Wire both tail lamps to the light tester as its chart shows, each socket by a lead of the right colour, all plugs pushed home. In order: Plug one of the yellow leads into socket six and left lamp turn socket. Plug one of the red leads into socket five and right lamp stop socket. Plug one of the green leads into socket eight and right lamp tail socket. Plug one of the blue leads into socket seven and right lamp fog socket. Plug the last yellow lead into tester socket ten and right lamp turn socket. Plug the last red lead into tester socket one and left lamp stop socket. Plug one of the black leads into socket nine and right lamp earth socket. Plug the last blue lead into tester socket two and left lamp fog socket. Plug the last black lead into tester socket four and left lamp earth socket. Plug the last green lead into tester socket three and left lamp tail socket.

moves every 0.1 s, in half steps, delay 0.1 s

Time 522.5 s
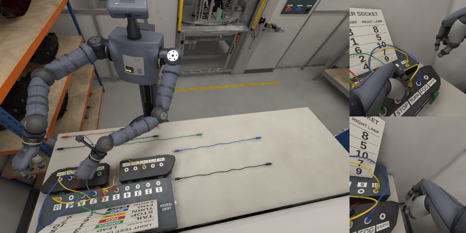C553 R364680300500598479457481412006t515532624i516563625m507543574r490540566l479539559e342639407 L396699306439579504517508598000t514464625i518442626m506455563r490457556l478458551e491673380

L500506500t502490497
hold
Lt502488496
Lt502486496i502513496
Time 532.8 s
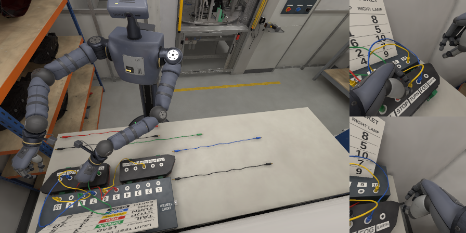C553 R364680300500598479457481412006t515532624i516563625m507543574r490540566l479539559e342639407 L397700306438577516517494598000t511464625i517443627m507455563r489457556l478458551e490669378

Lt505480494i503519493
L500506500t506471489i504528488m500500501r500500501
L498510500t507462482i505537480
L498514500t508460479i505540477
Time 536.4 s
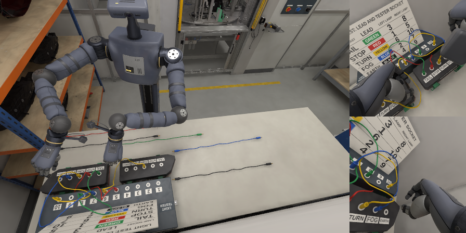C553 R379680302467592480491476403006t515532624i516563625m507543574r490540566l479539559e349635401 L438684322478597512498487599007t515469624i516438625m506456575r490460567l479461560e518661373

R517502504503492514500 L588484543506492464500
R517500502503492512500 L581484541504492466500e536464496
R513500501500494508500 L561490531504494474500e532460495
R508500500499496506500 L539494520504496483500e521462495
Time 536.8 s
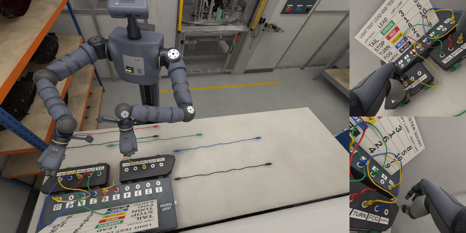C553 R382680303459589479500477403006t515532624i516563625m507543574r490540566l479539559e351635399 L458681331503599514488486598007t515469624i516438625m506456575r490460567l479461560e527655372

L517496510e512478497
L505498503
L500502500501500498500
L500500500
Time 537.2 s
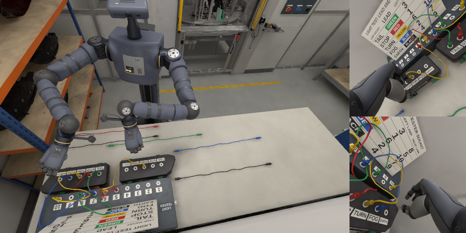C553 R383680302457588478502477403006t515532624i516563625m507543574r490540566l479539559e352635399 L463680334510598516485486598007t515469624i516438625m506456575r490460567l479461560e531650371

hold
hold
B495500505
B486500513
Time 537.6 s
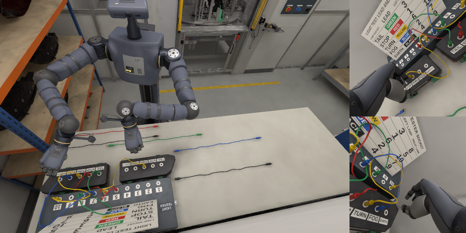C553 R383680302457588478502476403006t515532624i516563625m507543574r490540566l479539559e351635399 L463680334511598516485486598007t515469624i516438625m506456575r490460567l479461560e530650371

B477500522
R506492509 B468499530
R506494507500498500500 L504496507 B459499539
R505496505 L503498505 B451498546
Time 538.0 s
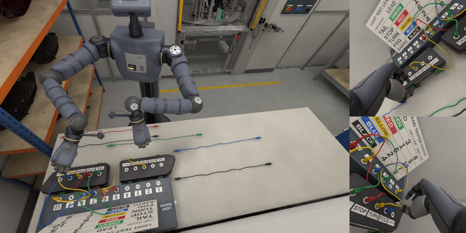C553 R396680307459588475508477403006t515532624i516563625m507543574r490540566l479539559e358635402 L474680344510598517478485597007t515469624i516438625m506456575r490460567l479461560e538650386

L501498504 B445498552
L501498504 B440497557
B437497561
R500498502 L501498504 B434496564
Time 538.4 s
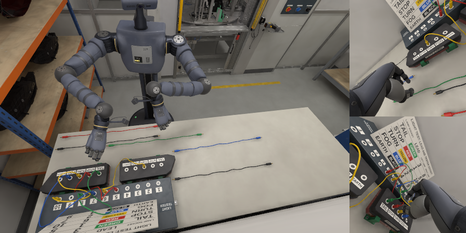C553 R426680324464588469524477406006t515532624i516563625m507543574r490540566l479539559e373635411 L497680372507598518464486592007t515469624i516438625m506456575r490460567l479461560e554650424

B432496565
R500500502 B432496565
B434496563
B438496560
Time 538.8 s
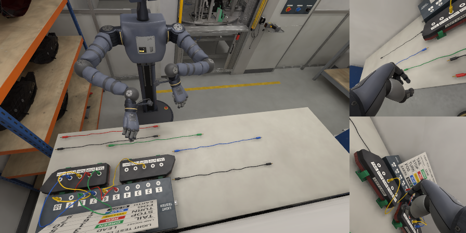C553 R460680351470588462543477413006t515532624i516563625m507543574r490540566l479539559e390635425 L519680413503598519446486583007t515469624i516438625m506456575r490460567l479461560e565650474

B442497555
R497502497 B447497549
B454498544
L497500497 B462498536
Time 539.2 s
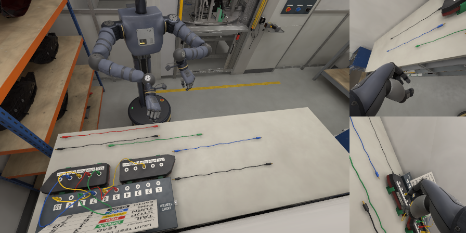C553 R483680379477588458557477421006t515532624i516563625m507543574r490540566l479539559e402635441 L531680451500598519432486572007t515469624i516438625m506456575r490460567l479461560e565650519

B471499528
R499504494 B480499518
B489499509
R499504494 L498502492 B498499501
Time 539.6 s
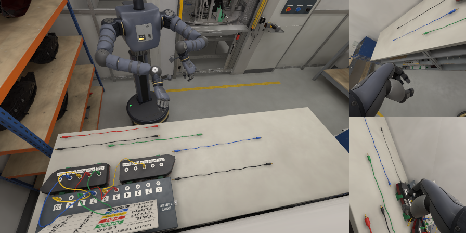C553 R493679396481588456564477427006t515532624i516563625m507543574r490540566l479539559e407635449 L535680471498598519426486566007t515469624i516438625m506456575r490460567l479461560e563650542

L499502494 B504499493
B508499484
R500502498 B512499474
R496500499500502500500 L498500499 B516499465
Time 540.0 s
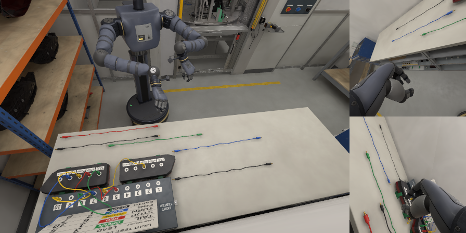C553 R489680393480588456562477425006t515532624i516563625m507543574r490540566l479539559e404635450 L532680467498598519428486568007t515469624i516438625m506456575r490460567l479461560e562650538

B519499457
R497502497 B522498449
B525498441
L498500499 B527498437
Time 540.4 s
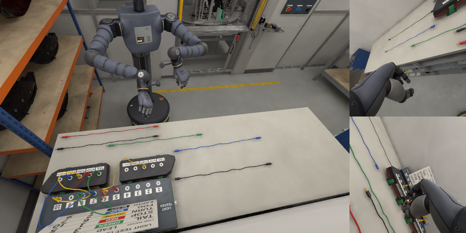C553 R466680381474588460550477417006t515532624i516563625m507543574r490540566l479539559e390635448 L519680448501598519438486577007t515469624i516438625m506456575r490460567l479461560e559650513

R498500499 B529498432
B531498427
L498500499 B532497424
B532497422
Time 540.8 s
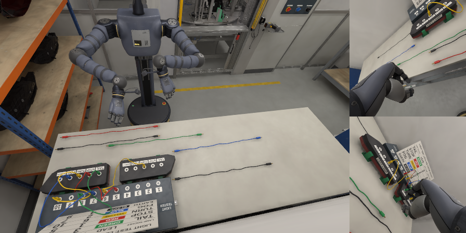C553 R428680367466588466531477408006t515532624i516563625m507543574r490540566l479539559e369635450 L495680421505598518456486589007t515469624i516438625m506456575r490460567l479461560e548650477

R496500501 B531497423
L499498502 B530497426
B529497429
B528498433
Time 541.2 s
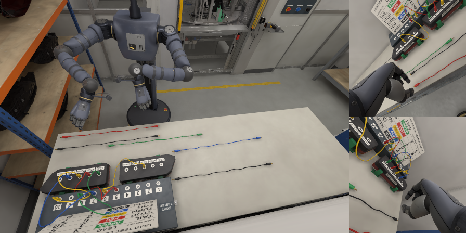C553 R383680363459588476508477403006t515532624i516563625m507543574r490540566l479539559e346635458 L461680399510598517479486597007t515469624i516438625m506456575r490460567l479461560e526650440

B526498438
B524498444
B521498451
R502498501 L502498501 B517499460
